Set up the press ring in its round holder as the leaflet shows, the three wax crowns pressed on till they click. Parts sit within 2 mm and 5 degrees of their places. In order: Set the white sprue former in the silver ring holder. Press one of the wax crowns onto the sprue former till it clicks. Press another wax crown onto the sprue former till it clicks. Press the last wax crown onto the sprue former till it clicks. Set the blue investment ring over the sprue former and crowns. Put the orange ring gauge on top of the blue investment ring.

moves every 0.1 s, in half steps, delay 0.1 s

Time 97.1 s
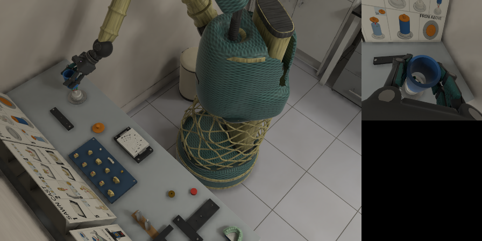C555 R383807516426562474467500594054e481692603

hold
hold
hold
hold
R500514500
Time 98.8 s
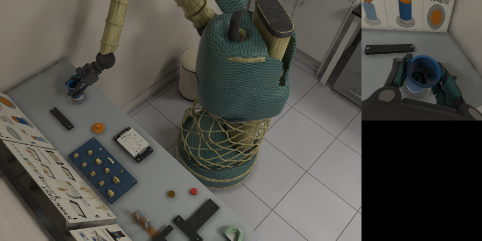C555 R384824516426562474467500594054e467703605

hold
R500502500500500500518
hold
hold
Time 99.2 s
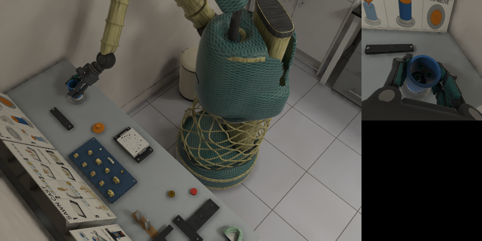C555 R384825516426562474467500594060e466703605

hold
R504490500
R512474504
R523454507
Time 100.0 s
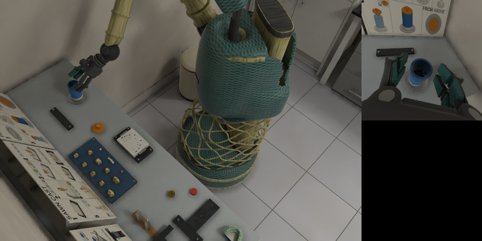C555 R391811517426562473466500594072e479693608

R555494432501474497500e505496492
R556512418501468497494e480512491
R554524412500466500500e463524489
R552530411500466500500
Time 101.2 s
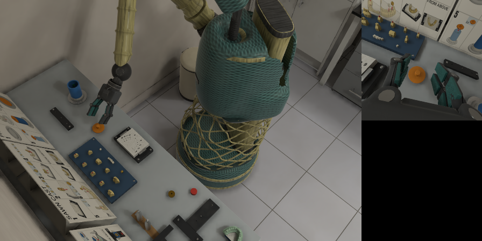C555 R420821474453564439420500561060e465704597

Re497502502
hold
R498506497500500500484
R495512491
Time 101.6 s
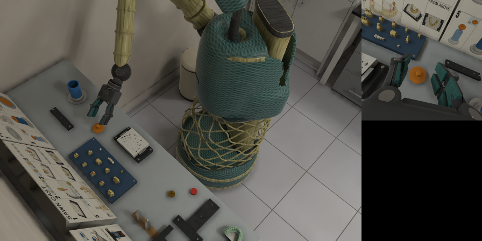C555 R420822473454564438420500559060e464705597

R490520487500500500471
R489528486
R493526488
R495520491
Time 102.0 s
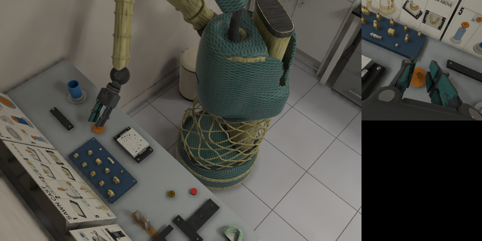C555 R418826471454564438420500559031e460708595

R498512497
R499506498
hold
hold
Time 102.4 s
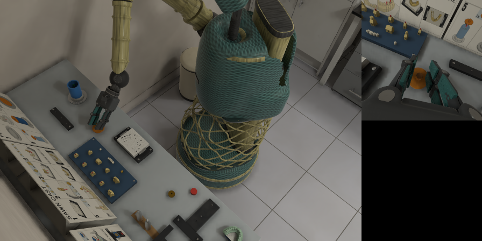C555 R418830470454564438420500559031e458711594

R503500501500500500478
hold
R500500500
hold
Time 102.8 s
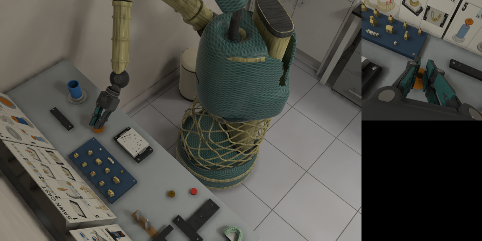C555 R418830470454564438420500559015e458711594

hold
R500500500500500500494
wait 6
R499484503
R496464505500502500500e533468501
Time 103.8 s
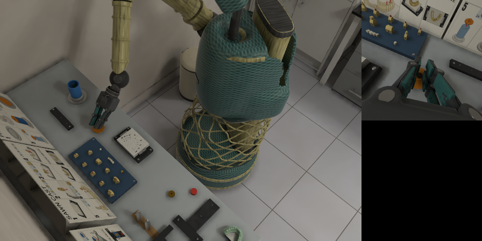C555 R418829470454564438420500559015e457712594

R489444516500506500500e554450500
R478436529501512502500e566442505
R466438544500518500500e567442507
R454446555500522500500
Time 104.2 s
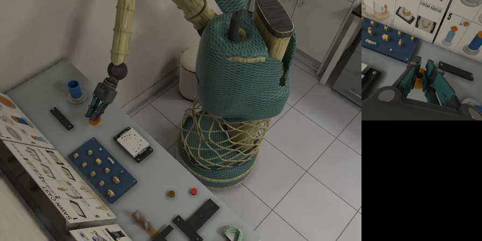C555 R414817475450563441424500565015e467702595

R446454562500526500500
R441460570502528499500
R441464573503530501500
R439468574501532502500e557468478
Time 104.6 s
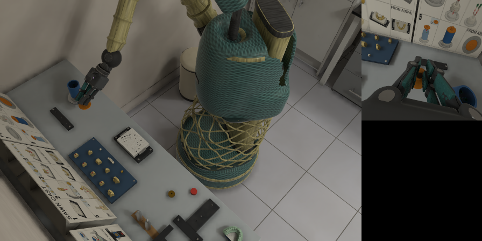C555 R402807489440564451437501578015e480692597

R437470575500532500500
R436470576502530499500
R441478570503528501500
R451490559501526502500
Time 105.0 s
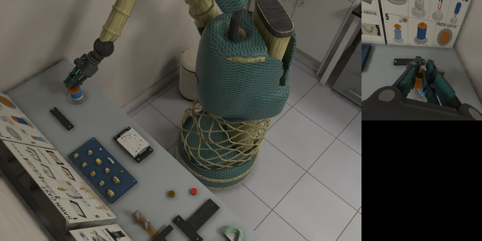C555 R388800506431564466456501590015e491686592

R465506542501518502500
R482518520500510500500
R492514507
hold
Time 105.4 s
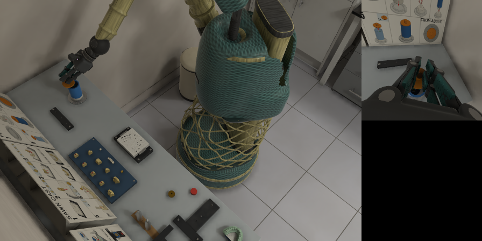C555 R381802514427563474467501594015e492686590

R503500501
hold
hold
R508502505e508496498
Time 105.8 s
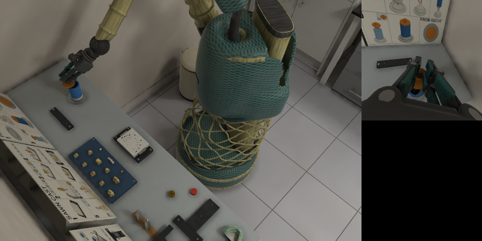C555 R382802514427563474467501594015e491687591

R518502510e508494509
R519504512e500498519
R513510511e494502517
R507516503e487506513
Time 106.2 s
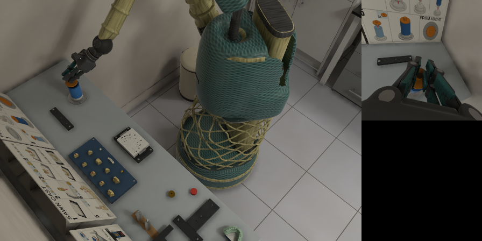C555 R384802516427563474467501595015e492686593

R502516499e482508509
R500516500e482510506
R500516500e484510508
Re490506506
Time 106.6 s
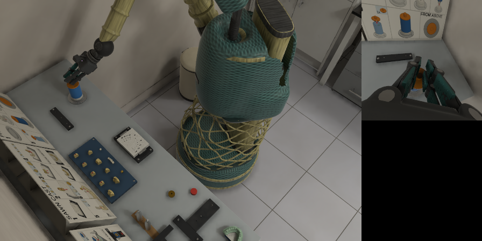C555 R385806516427563474467501594015e488688595

hold
R500508500
hold
hold
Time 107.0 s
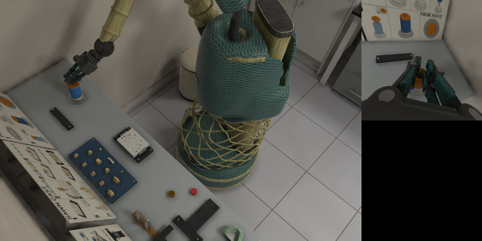C555 R385806516427563474467500594015e488688596

R498504501
R496502500502500499500
R496504500
R498508501
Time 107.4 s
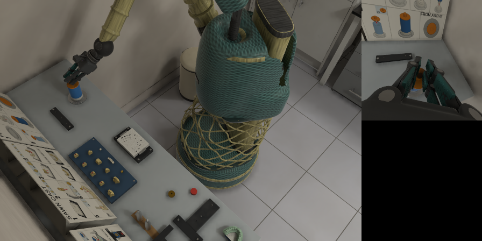C555 R385806516427563474467500594015e488688595

hold
hold
hold
R499500498500500500500
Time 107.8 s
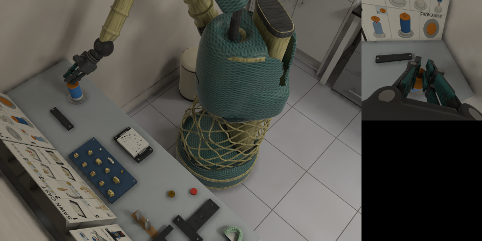C555 R385806517427563474467500594015e487688596

hold
hold
hold
R500500500500500500515
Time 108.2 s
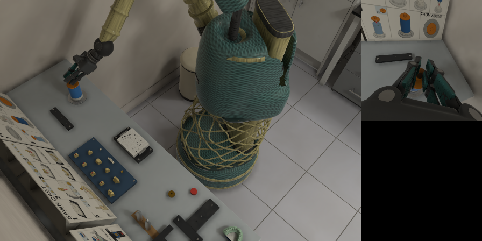C555 R385806516427563474467501594015e488688596

hold
hold
R500500500
R500500500500500500511
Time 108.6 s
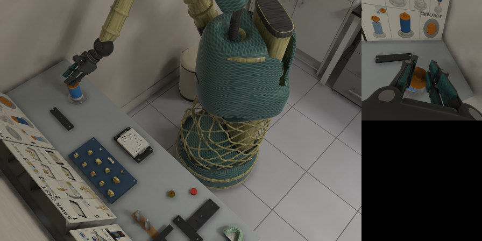C555 R385806517427563474467501594030e488688596

R507492503
R515482505502500499524
R532464511
R549450515500500500534
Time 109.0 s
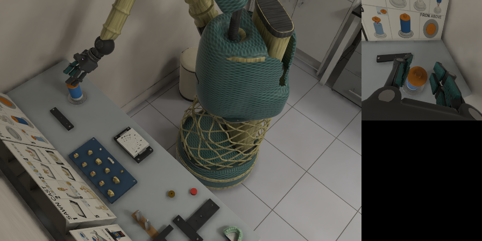C555 R387804518427564475467500594063e491686595

R558446519
R559450521500500500519e595464495
R548462514e583470488
R533474508e558482488
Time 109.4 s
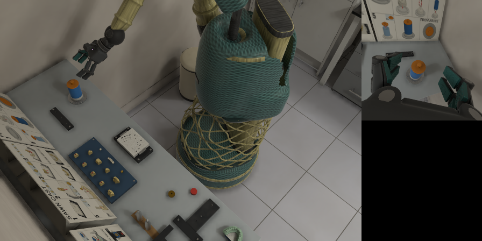C555 R399792522427563474467500594095e508679597

R516490507e533490492
Re513496495
hold
hold
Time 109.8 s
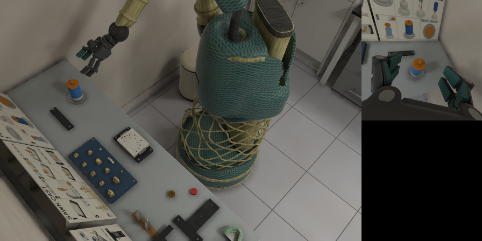C555 R402790523427563474467500594095e516676596

R488508496500500500491
R476520491500500500474
R461532486
R455536483500500500471
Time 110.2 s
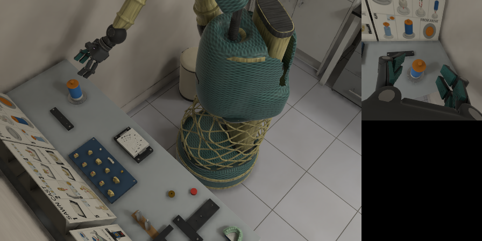C555 R399793521427563474467500594073e512677596

R456534484
R459534485500500500490
R464532487
R471532490
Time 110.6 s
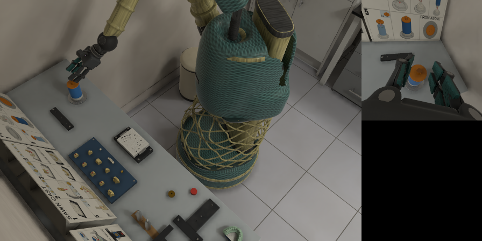C555 R390800518427564475467500595047e497683595

R480526493
R490522494
R496512498
R499504498500500500497
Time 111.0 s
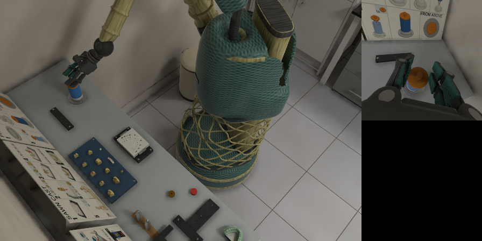C555 R385806517427564475467500595047e488688595

R500498500500500500497
hold
hold
hold
R500500500500500500465
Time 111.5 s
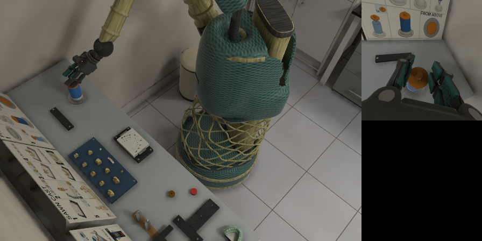C555 R385807516427564475467500595044e488688595

hold
hold
hold
hold
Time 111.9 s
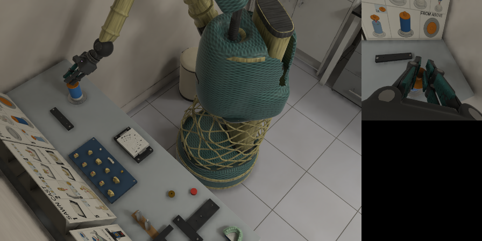C555 R385807516427564475467500595015e488688595

R502500499500500500494
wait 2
R500500500
R500498500
R502494499
hold
R502502499
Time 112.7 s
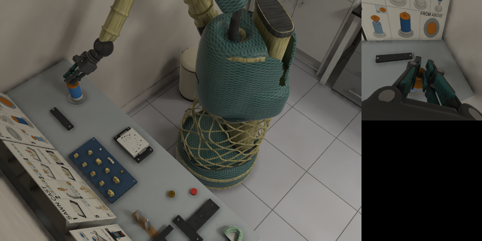C555 R385806516427564475467500595015e488688595

R500506500
hold
hold
R502500499
hold
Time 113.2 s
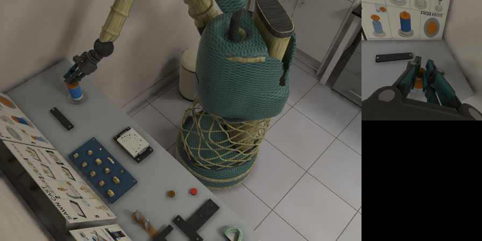C555 R385807516427564475467500595015e488688595

R500500500500500500515
hold
hold
hold
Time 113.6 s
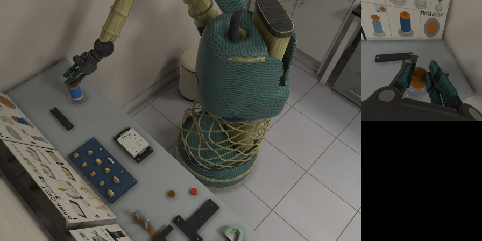C555 R385807516427564475467500595030e488688595

R505492501500500500511
R514480503
R528464509500500500524e548476499
R543452514e572464499
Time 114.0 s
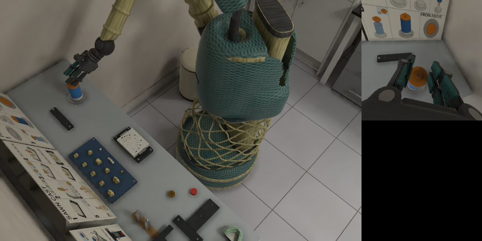C555 R387804517427564475467500595044e490687595

R555446518500500500534e588460499
R561448520e595464499
R552458518500500500519e586472495
R538470512e565480492
